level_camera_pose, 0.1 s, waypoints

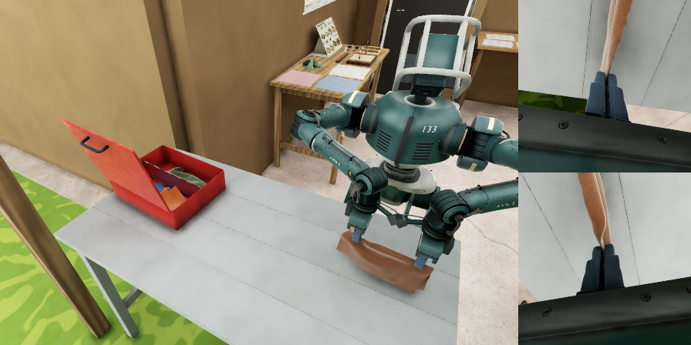R 272 691 593, 0 100 0, -54 0 -84, 2. L 415 691 500, -1 100 1, 54 0 84, 2. Base. Camera 833, -1 60 80, 100 2 0
R568673398500600500446500416002 L604673375499600501554500584002 B500500500

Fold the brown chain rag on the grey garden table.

R568673398500600500446500416000 L604673375499600501554500584000
